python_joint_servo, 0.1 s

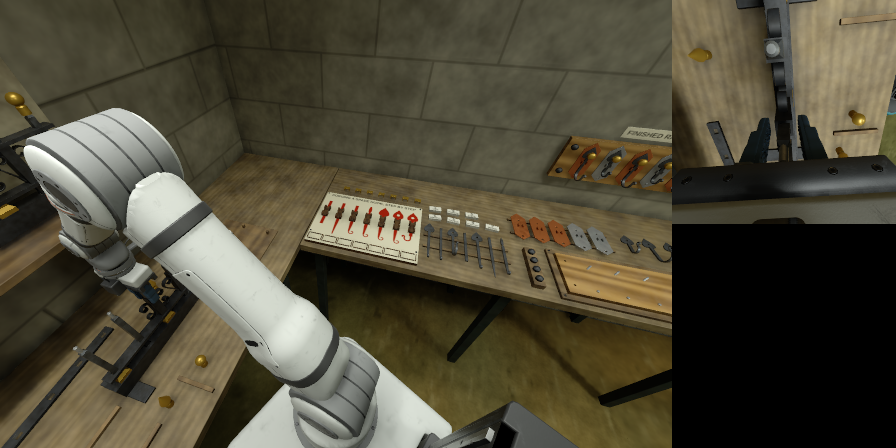R joints -16 33 102 0 45 80, 577 148 168, 0 0 -100, -90 -44 0, 31. Torso joints 539. Base. Camera -21 89 774, 48 -53 -70, -74 -67 0
arm.servo_j([-0.280, 0.569, 1.784, -0.004, 0.785, 1.404])
arm.gripper.move(0.031)
torso.move(0.539)
base.move(0.000, 0.000, 0.000)

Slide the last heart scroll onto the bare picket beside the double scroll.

arm.servo_j([-0.279, 0.515, 1.762, -0.004, 0.861, 1.402])
